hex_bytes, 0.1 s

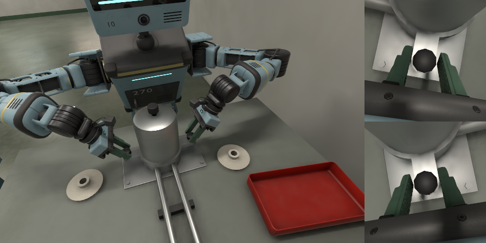R -216 483 412, 55 82 16, 29 0 -96, 38. L 8 483 478, -55 82 -16, -29 0 96, 38. Base. Camera 571, -3 65 76, 100 5 0

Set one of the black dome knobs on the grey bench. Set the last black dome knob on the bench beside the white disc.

800800800800800800FFF800800800800800800FFF800800800
